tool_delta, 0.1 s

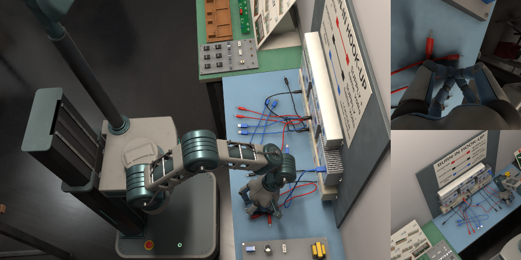R -19 1355 432, -42 90 -12, -81 -31 51, 5, tips 0 -14 152, 7 0 150, 0 10 151, -12 0 152. Base. Camera 1377, -14 87 48, 99 16 0

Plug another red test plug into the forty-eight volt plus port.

R504504486500500500495t500510495i488500491m500485490r518500488 B500500500
